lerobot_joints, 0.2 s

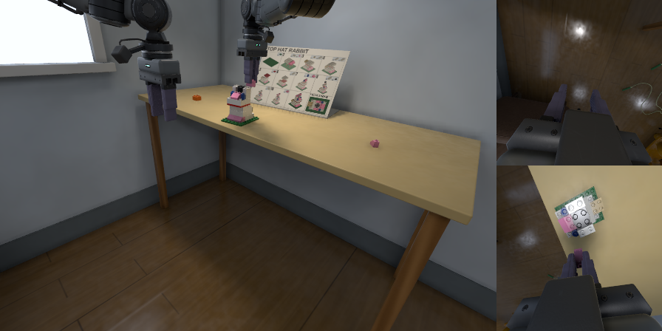R joints 2 -3 -20 91 -21 -95 -11, 408 -75 905, -1 0 -100, 79 -62 0, 14. L joints -11 36 -74 116 5 -79 41, 75 83 858, -1 0 -100, -50 -86 0, 46. Torso joints 614. Base. Camera -464 -213 1026, 88 13 -46, 17 -98 5
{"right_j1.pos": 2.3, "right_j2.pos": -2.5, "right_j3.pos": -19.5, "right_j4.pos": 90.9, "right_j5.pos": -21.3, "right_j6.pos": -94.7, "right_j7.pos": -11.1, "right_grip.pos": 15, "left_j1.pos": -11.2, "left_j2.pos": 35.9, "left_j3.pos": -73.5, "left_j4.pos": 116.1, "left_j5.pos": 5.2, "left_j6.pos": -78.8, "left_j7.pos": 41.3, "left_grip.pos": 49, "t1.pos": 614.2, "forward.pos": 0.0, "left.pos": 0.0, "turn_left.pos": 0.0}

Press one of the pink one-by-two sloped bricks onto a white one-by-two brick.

{"right_j1.pos": 7.3, "right_j2.pos": -4.0, "right_j3.pos": -24.2, "right_j4.pos": 85.1, "right_j5.pos": -9.2, "right_j6.pos": -93.6, "right_j7.pos": 5.2, "right_grip.pos": 0, "left_j1.pos": -11.3, "left_j2.pos": 35.9, "left_j3.pos": -73.4, "left_j4.pos": 116.1, "left_j5.pos": 5.2, "left_j6.pos": -78.7, "left_j7.pos": 41.3, "left_grip.pos": 49, "t1.pos": 614.2, "forward.pos": 0.0, "left.pos": 0.0, "turn_left.pos": 0.0}
